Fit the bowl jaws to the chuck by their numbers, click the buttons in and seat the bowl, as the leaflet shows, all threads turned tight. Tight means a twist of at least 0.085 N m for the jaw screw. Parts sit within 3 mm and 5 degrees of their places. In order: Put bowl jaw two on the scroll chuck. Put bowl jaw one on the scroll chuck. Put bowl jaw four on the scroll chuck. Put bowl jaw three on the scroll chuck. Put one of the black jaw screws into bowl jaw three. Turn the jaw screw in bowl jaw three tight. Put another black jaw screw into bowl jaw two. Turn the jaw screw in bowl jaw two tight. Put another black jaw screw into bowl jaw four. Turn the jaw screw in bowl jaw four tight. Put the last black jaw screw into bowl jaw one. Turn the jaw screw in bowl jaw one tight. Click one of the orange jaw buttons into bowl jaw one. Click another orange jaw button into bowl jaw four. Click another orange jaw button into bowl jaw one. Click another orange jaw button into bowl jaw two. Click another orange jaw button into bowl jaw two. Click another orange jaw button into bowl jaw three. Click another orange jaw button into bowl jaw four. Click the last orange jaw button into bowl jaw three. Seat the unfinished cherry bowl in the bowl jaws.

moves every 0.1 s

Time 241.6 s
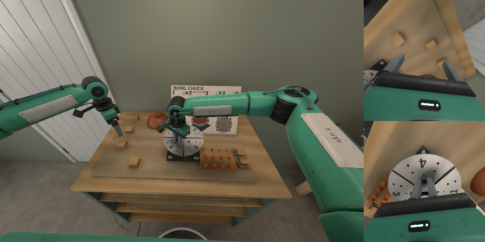C542 R493627347500600500416500554016e583554326 L418608353500600500431500572104e352560286

R501499499500444500500e500500500
R501499499500444500500
R501500500501443500500
R501500499501444500500
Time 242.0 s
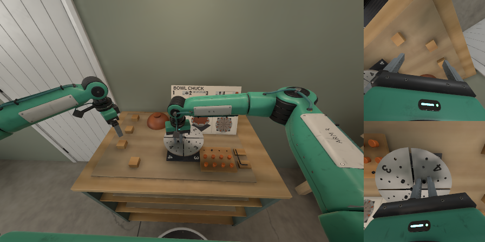C542 R493627347500600500404500473016e583555326 L418608353500600500431500572104e352560286

R501499499501448500500
R501499499501467500500
hold
R501499499500498500500
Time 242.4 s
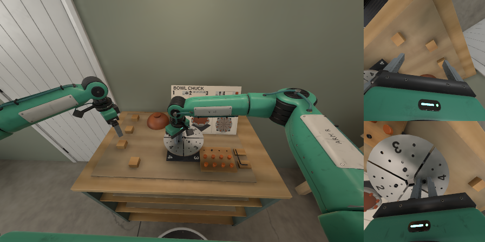C542 R493627347500600500428500430016e583556326 L418608353500600500431500572104e352560286

hold
hold
R501499499500500500484
hold
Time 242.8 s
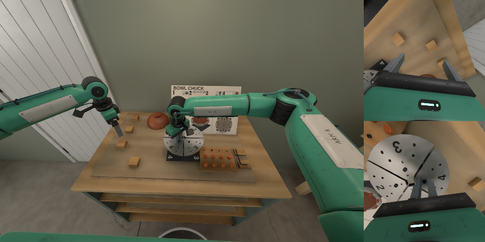C542 R493627347500600500429500430016e583556326 L418608353500600500431500572104e352560286

hold
hold
R501499499500504500500
R501499499500524500500
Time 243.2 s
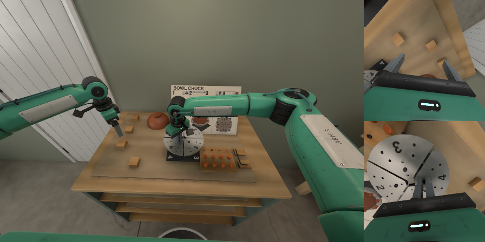C542 R493627347500600500427500431008e583556326 L418608353500600500431500572104e352560286

R501499499500544500500
R501499499500553500500e499496500
R501499499500556500500
R501499499499556500500
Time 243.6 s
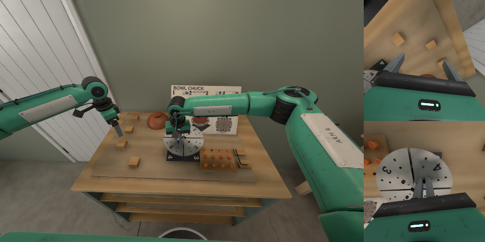C542 R493627348500600500400500498008e583554326 L418608353500600500431500572104e352560286

R501499499499556501500
R500499499500556501500
R500499499500556500500
R500499499500556501500e499496500
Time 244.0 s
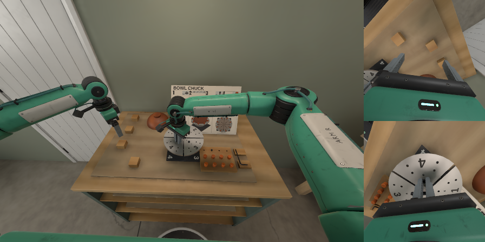C542 R493627348501600500432501573008e582554326 L418608353500600500431500572104e352560286

R500499499500556501500
R500499499500556501500
R500499499500556501500
R500499499500556501500
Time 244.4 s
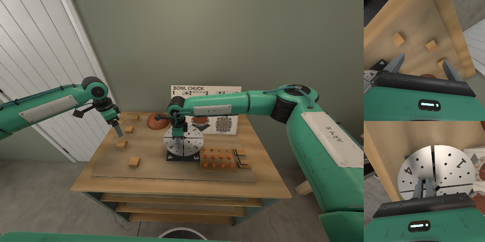C542 R493627347500600500508500600008e582553326 L418608353500600500431500572104e352560286

R500499499500556501500
R500499499500555501500e499497500
R500499499500556501500
R500499499500556501500
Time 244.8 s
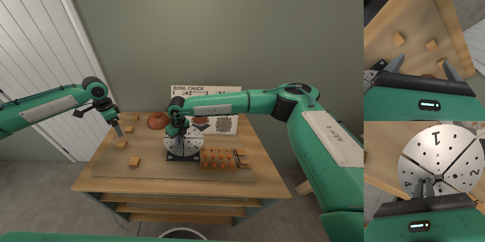C542 R493627347500600500579500561008e582552326 L418608353500600500431500572104e352560286

R500499499499556501500
R500499499499556501500e498496500
R500499499500556501500
R500499499500556500500
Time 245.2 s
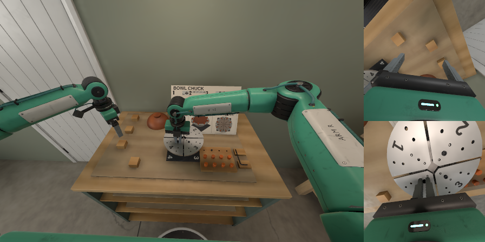C542 R493627347500600500598500482008e581550326 L418608353500600500431500572104e352560286

R500499499500556501500
R500499499500556501500
R500499499500556501500
R500499499500556501500
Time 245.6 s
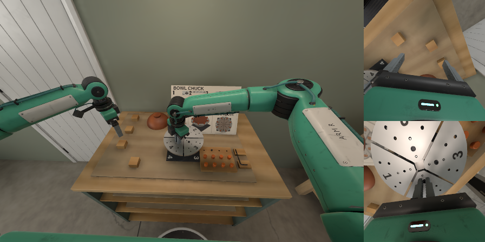C542 R493627347501600500553500415008e581548326 L418608353500600500431500572104e352560286

R500499499500552501510e498495500
R500499499500533501508
R501499499500509500500
R502500499500479500500
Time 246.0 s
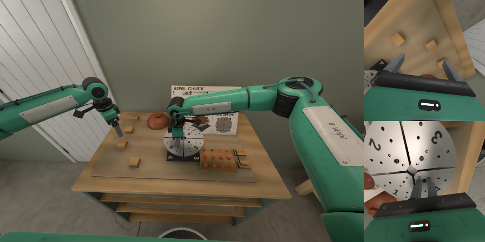C542 R493627347500600500507500400016e580547326 L418608353500600500431500572104e352560286

R502499499500456500500
R501499499501446500500
R501499499501443500500
R501499498500444500500
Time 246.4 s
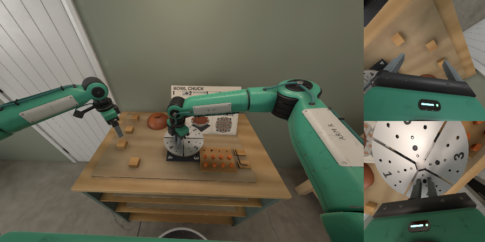C542 R493627347500600500572500431016e581549326 L418608353500600500431500572104e352560286

R501500499500444500500
R501499499501443500500e500502500
R501499499501444500500
R501500499501445500500
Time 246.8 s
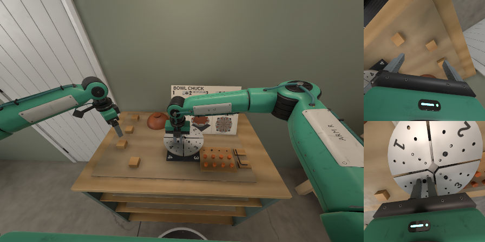C542 R493627347500600500600500507016e582550326 L418608353500600500431500572104e352560286

R501499499501444500500
R501499499501443500500
R501499499500444500500
R501500499500444500500
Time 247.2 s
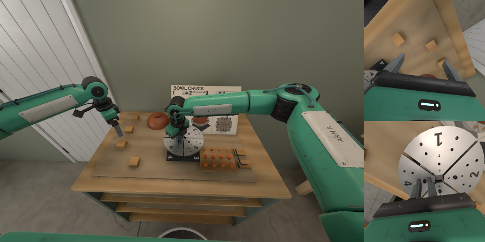C542 R493627347500600500562500579016e582552326 L418608353500600500431500572104e352560286

R501499499500444500500e500501500
R501499499501445500500
R500499499501444500500
R501500499500444500500
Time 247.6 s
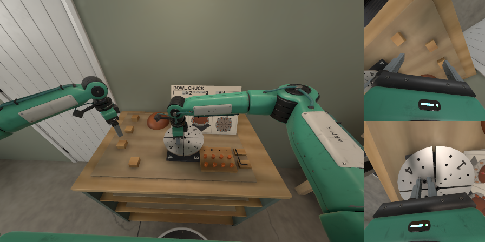C542 R493627347500600500483500599016e582553326 L418608353500600500431500572104e352560286

R501499499500444500500
R502499499501445500500
R501500499501444500500
R501500499501444500500e497502501
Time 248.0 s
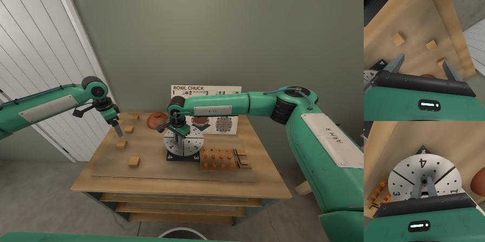C542 R493627347500600500416500554016e583555326 L418607353500600500431500572104e352560286

R501499499500444500500
R501499499500444500500
R501500499501444500500
R501499500501444500500
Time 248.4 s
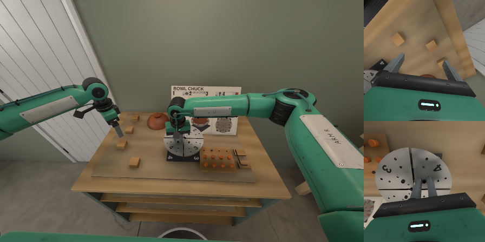C542 R493628347500600500404500473016e583556326 L418609353500600500431500572104e352560286

R501499499501448500500
R501499499500467500500
R501500499500488500500
hold
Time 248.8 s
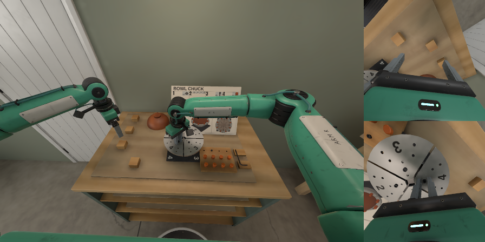C542 R493628347500600500428500430016e583557326 L418608353500600500431500572104e352560286

hold
R501499499500500500484
hold
hold
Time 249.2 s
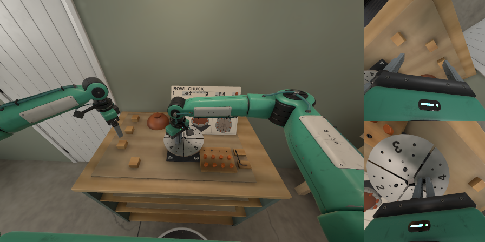C542 R493628347500600500429500430008e583557326 L418608353500600500431500572104e352560286

hold
R501499499500512500500
R501499499500534500500e499497500
R501499499500549500500
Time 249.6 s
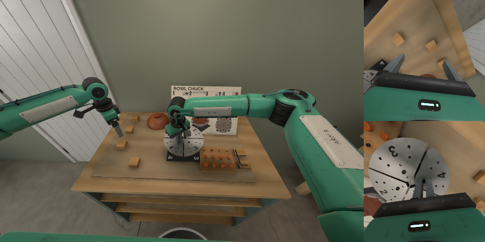C542 R493627348500600500415500448008e583556326 L418608353500600500431500572104e352560286

R501499499500554500500
R501499499500555500500
R501499499500555501500
R501499499500555501500e500499500
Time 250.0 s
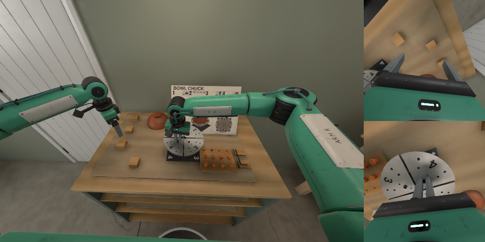C542 R493627348500600500404500527008e583555326 L418608353500600500431500572104e352560286

R500499499499554501500
R500499499499554501500
R500499499500555501500e499497500
R500499499500555500500
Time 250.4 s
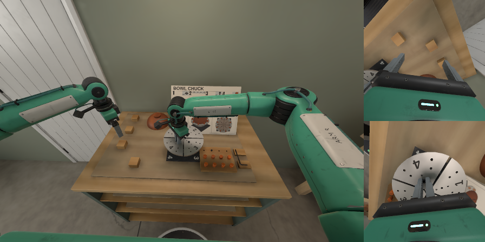C542 R493627348500600500452500588008e582554326 L418608353500600500431500573104e352560286

R500499499500555500500
R500499499500555501500
R500499499500554501500
R500499499500554501500e499497500
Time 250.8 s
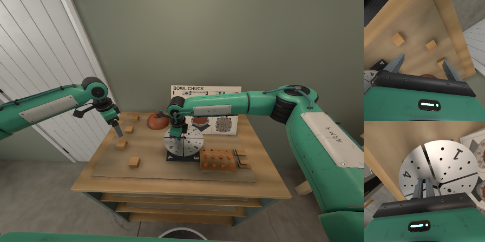C542 R493627347500600500531500595008e582553326 L418608353500600500431500572104e352560286

R500499499500555501500
R500499499500549501500
R500499499500540501500
R500499499500533501500
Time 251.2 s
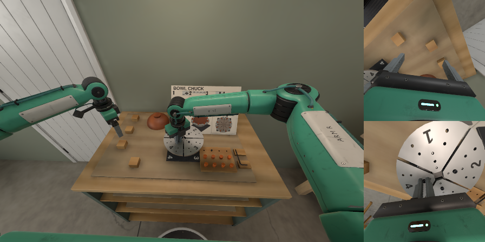C542 R493627347501600500586500551008e582552326 L418608353500600500431500572104e352560286

R500499499500531501500
R500499499500530501500
R500499499500530501500e499498500
R500499499500531501500
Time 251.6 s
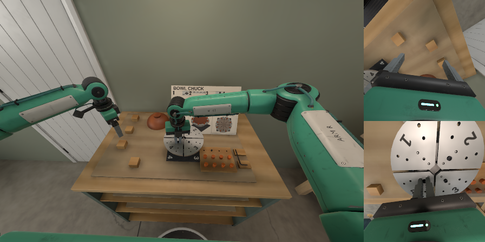C542 R493627347500600500600500508008e581551326 L418608353500600500431500572104e352560286

R500499499500530501500
R500499499500526501500
R500499499500519500500
R500499499500512500500
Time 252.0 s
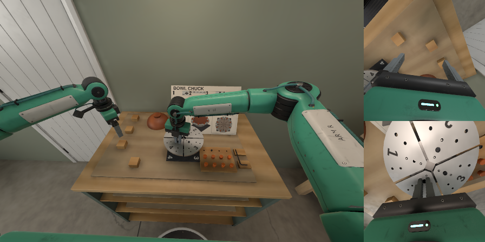C542 R493627347500600500596500473009e581550326 L418608353500600500431500572104e352560286

R500499499500507500500
R500499499500503501510
R500499499500501501507
hold
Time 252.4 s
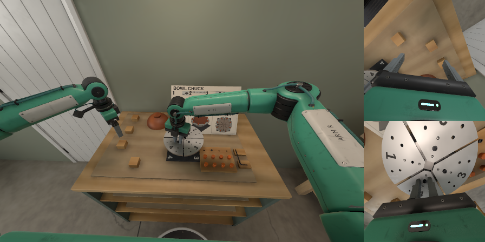C542 R493627347500600500593500464017e581550326 L418608353500600500431500572104e352560286

hold
hold
hold
R504490498500496500500
R508483498500491500500
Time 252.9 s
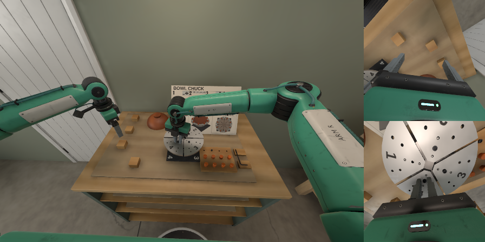C542 R494626347500600500594500467016e582550326 L418608353500600500431500572104e352560286

R519485499501475500500
R532494499501459500500
R539498498500450500500e533500490
R541499498500447499503
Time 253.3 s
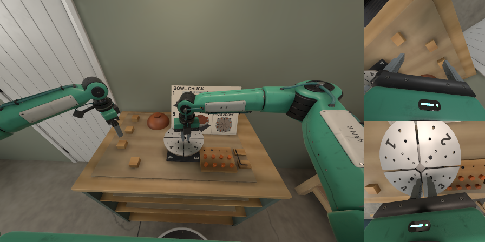C542 R505622347500600500598500519016e593548323 L418608353500600500431500572104e352560286

R540499498501447499500
R539500498501446500500
R539500498500447500500
R541500497500446499500
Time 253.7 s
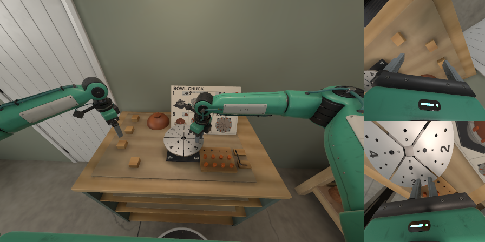C542 R521622347500600500555500583019e608550316 L418608353500600500431500572104e352560286

R540503498501446499500e530502482
R538508498501448500500e528505482
R530519498500460500500e520511487
R520529499500473499500
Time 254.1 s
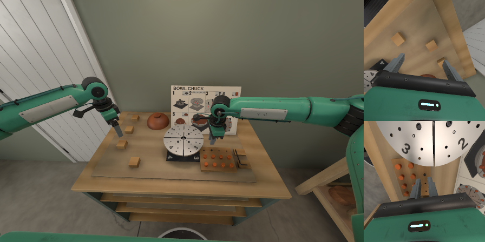C542 R536625346500600500492500600019e620552309 L418608353500600500431500572104e351560286

R509530500500487499500
R503525499
R500514499500499500500
hold
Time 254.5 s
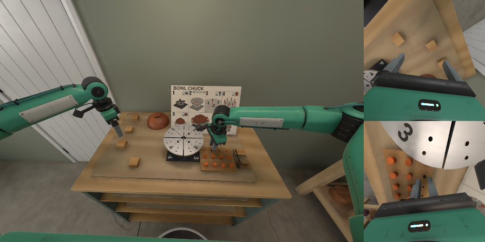C542 R539637346500600500475500597019e621557309 L418608353500600500431500572104e352560286

hold
hold
R501507499
R501514499
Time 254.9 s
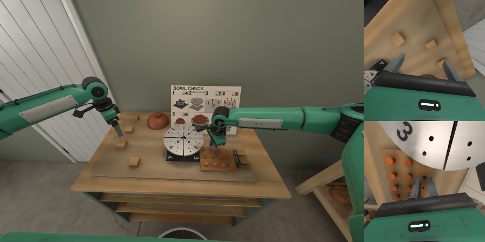C542 R539639346500600500474500597019e621558309 L418608353500600500431500572104e351560287

R501516499
R501513499
R501508499
R500503499
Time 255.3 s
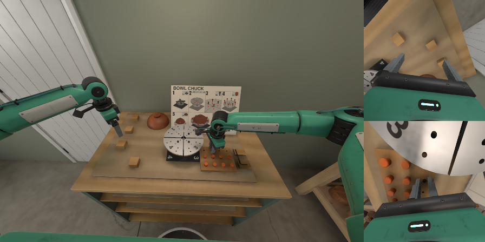C542 R539644346500600500474500597019e620561309 L418608353500600500431500572104e351560286

hold
hold
R501500499500500500481
hold
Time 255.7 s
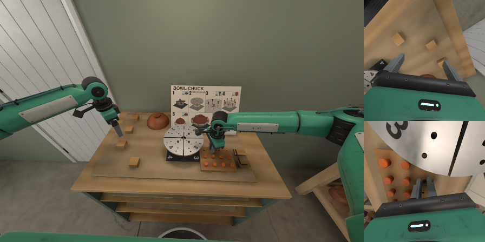C542 R539645346500600500474500597009e620561309 L418608353500600500431500572104e351560286

R501499499
hold
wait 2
R501495499
R501492499
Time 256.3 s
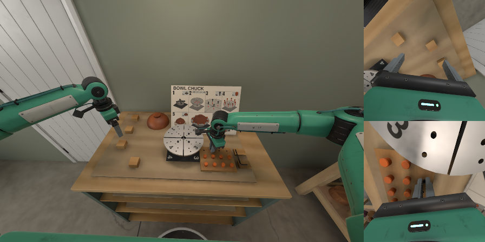C542 R539643346500600500474500597008e620561309 L418608353500600500431500572104e351560286

R500490499
R500488499
R500483499
R500476499
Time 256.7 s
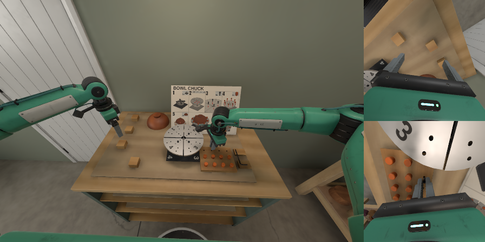C542 R539637346500600500474500597008e621559309 L418608353500600500431500572104e351560286

R498463499500497500500e500480499
R495453501500491500500e498475500
R484458505500476500500
R473471508500460500500
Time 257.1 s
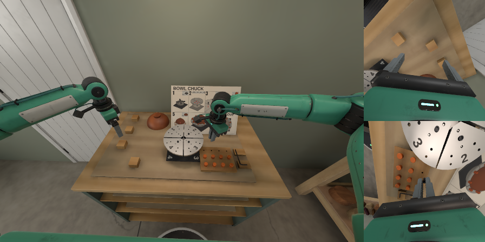C542 R534621348500600500451500587008e619550310 L418608353500600500431500572104e351560287

R468483510500453500500
R466489511501451500500
R467495510501451500500e468500518
R468497510501451500500e467501517
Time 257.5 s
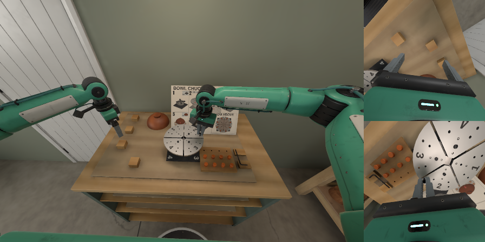C542 R520617353500600500405500532008e607549317 L418608353500600500431500572104e352560286

R468498510500451500500e469504515
R467499510500450500500e466505515
R468500510501451500500
R468499510501451500500
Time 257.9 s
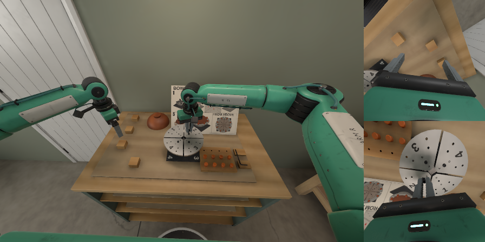C542 R505617358500600500408500460008e593550323 L418608353500600500431500572104e352560286

R469499509501452500500
R472500508501457501500
R480503506500468501500
R489505503500481500500
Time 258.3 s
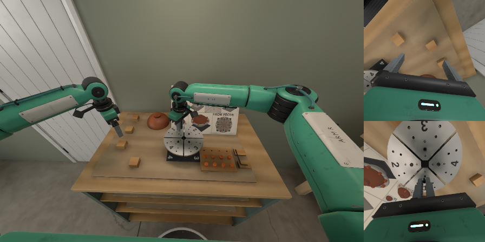C542 R495617361500600499441499420008e582553326 L418608353500600500431500572104e352560286

R496504501501492500500
R500501500501498500500
hold
hold
R501505498
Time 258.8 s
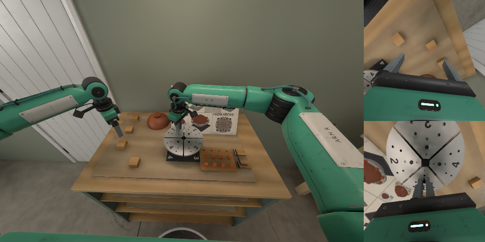C542 R494619362500600500447500415008e580554327 L418608353500600500431500573104e352560286

R501511497
R501512498
R501509499
R501507499
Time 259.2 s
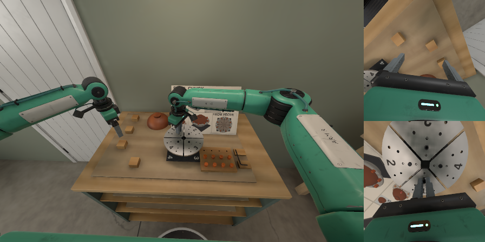C542 R494623361500600500447500415008e580556327 L418608353500600500431500572104e352560286

R501506499
R501505499
R501504499
R501502499
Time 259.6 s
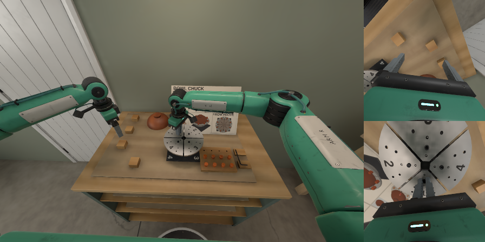C542 R494626361500600500447500415008e580558327 L418608353500600500431500572104e352560286

hold
hold
R502501498500523500500
R502501498500546500500
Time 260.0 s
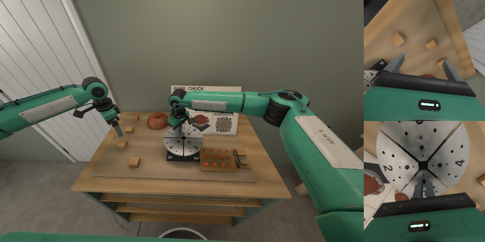C542 R494626362500600500436500423008e580558327 L418608353500600500431500572104e352560286

R502501498499555501500e497498501
R502501499499556501500
R502501499499557500500
R502501499499557500500
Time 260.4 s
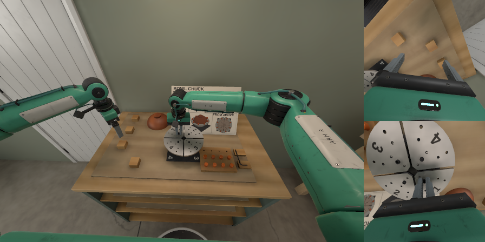C542 R494626362500600500400500504008e580557327 L418609353500600500431500572104e352560287

R502501499500556500500
R502501499500556500500
R502501499499557500500e498497500
R502501499499557500500
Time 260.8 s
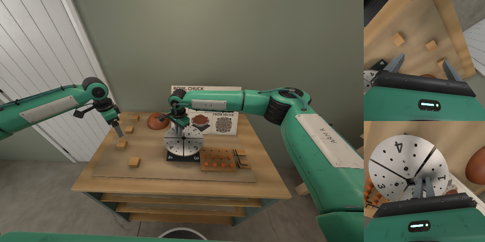C542 R494626362500600500428500570008e580556327 L418608353500600500431500572104e352560287

R502501498499556500500
R502500498500556500500
R502500498499556500500
R502500498499556500500
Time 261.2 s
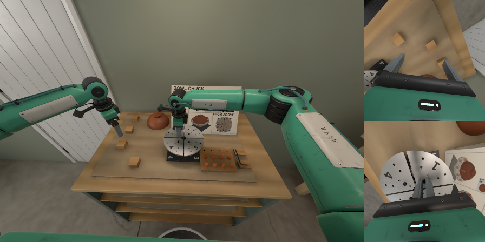C542 R494626361500600500514500599008e579554327 L418608353500600500431500572104e352560286

R502500498499556500500
R502500498499556500500e498496500
R502500498499556500500
R502500498499557500500
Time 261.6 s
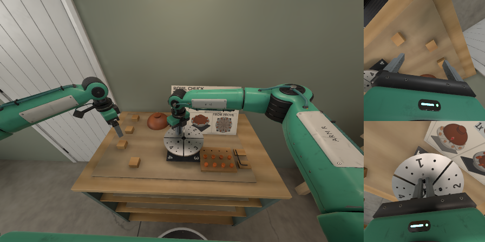C542 R494626362500600500582500557008e579553327 L418608353500600500431500572104e352560286

R502500497499557500500
R502500497499557500500
R502500497499556500500
R502500497499556500500e496494500
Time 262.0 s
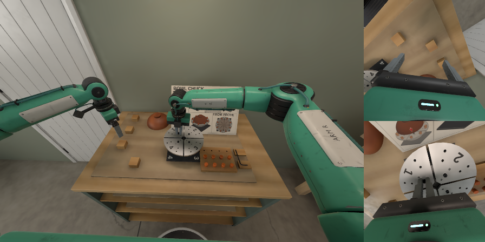C542 R494626362500600501597500477008e579551327 L418608353500600500431500572104e352560286

R501500497499556500500
R501500497499556500500
R501500497499556500500
R501500497499556501500
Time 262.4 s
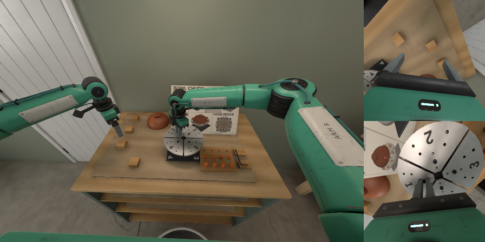C542 R494626362500600501549501413008e578548326 L418608353500600500431500572104e352560286

R501500497499556501500
R501500498499552500510
R501500498499533500508
R501499498499513500500
